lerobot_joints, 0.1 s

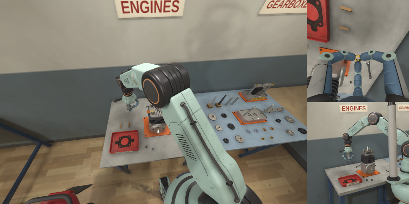R joints -29 43 77 -3 54 49, 519 295 138, 0 1 -100, 95 -31 0, 14, tips 0 -15 133, 13 7 133, -13 8 132. Torso joints 296. Base. Head -8 50. Camera 47 199 744, 64 -9 -77, -14 -99 0
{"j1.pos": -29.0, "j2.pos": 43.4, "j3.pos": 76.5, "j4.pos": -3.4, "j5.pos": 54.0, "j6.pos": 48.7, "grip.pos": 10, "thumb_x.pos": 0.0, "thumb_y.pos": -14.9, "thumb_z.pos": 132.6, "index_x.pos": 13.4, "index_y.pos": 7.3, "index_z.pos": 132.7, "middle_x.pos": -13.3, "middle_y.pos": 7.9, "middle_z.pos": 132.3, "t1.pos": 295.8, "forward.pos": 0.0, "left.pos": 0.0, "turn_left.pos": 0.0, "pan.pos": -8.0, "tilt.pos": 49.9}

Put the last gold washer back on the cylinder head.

{"j1.pos": -28.3, "j2.pos": 37.6, "j3.pos": 78.4, "j4.pos": -3.1, "j5.pos": 58.2, "j6.pos": 47.7, "grip.pos": 0, "thumb_x.pos": 0.0, "thumb_y.pos": -7.5, "thumb_z.pos": 127.9, "index_x.pos": 1.5, "index_y.pos": 2.3, "index_z.pos": 124.7, "middle_x.pos": -2.3, "middle_y.pos": 0.9, "middle_z.pos": 124.3, "t1.pos": 295.8, "forward.pos": 0.1, "left.pos": -0.1, "turn_left.pos": 0.0, "pan.pos": -8.0, "tilt.pos": 49.9}
